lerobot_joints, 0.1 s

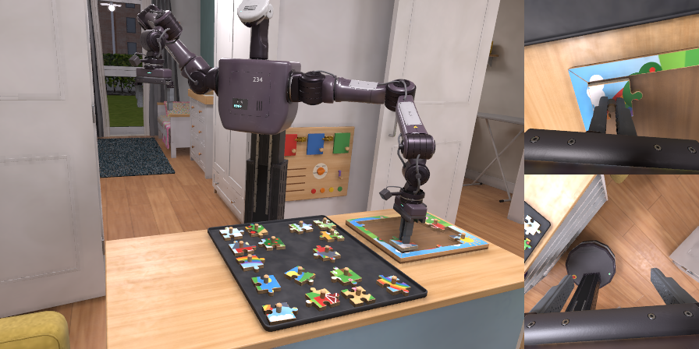R joints -9 136 36 125 -75 48 150, 367 -247 384, 0 0 -100, 0 -100 0, 110. L joints 72 93 -98 82 -64 4 18, 320 606 51, 0 0 -100, -89 -46 0, 11. Torso joints 761. Base. Camera 1488 563 547, -90 -33 -28, -36 93 5
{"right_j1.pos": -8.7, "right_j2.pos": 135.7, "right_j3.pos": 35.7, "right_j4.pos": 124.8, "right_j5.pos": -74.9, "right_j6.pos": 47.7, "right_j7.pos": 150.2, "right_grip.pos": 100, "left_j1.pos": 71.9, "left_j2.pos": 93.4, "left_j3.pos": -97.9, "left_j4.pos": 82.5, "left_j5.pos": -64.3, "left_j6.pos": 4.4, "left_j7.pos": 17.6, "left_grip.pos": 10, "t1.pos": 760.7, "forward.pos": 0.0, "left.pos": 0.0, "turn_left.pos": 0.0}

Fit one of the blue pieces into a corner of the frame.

{"right_j1.pos": -8.7, "right_j2.pos": 135.7, "right_j3.pos": 35.7, "right_j4.pos": 124.8, "right_j5.pos": -74.9, "right_j6.pos": 47.7, "right_j7.pos": 150.2, "right_grip.pos": 100, "left_j1.pos": 71.3, "left_j2.pos": 93.0, "left_j3.pos": -98.4, "left_j4.pos": 82.0, "left_j5.pos": -63.3, "left_j6.pos": 4.5, "left_j7.pos": 17.7, "left_grip.pos": 0, "t1.pos": 760.7, "forward.pos": 0.0, "left.pos": 0.0, "turn_left.pos": 0.0}
